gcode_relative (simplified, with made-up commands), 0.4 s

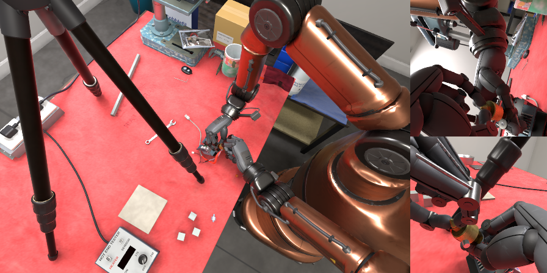R 107 -484 819, 57 42 -71, 71 -69 16, 0, tips 13 40 102, 19 37 103, 4 37 102, -8 37 47. L 101 -467 860, -7 -72 -69, 60 53 -60, 1, tips 15 -28 91, 17 -46 92, 5 -37 57, -8 -34 51. Camera 358 -435 1466, -38 -15 -91, -49 87 6

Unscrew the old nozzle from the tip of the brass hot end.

T2 G91 G1 X1.0 Y0.9 Z0.2 A10.3 B26.4 C30.0 S0.0
T2 M100 (thumb) 0.3 -2.8 -1.8
T2 M100 (index) -0.1 2.4 -1.5
T2 M100 (middle) 0.0 -0.5 -2.0
T2 M100 (ring) 0.0 -1.1 -2.0
